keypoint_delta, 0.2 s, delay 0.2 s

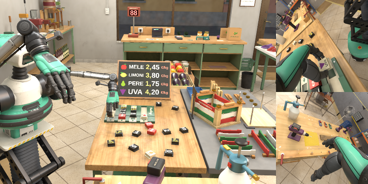R -249 313 818, 0 100 0, 82 0 -58, 96, tips 15 -12 123, 21 106 124, 4 106 125, -13 107 122, -28 104 102. L -163 719 1552, 1 100 -1, 2 1 100, 35, tips 15 -23 124, 23 -73 125, 7 -73 125, -10 -42 56, -22 -42 51. Base. Camera 775, 1 35 94, 100 -2 0

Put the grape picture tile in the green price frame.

R500500500 L499509501506500485507501514t501481495i499510498m500510497r500500500l501501501 B500500500
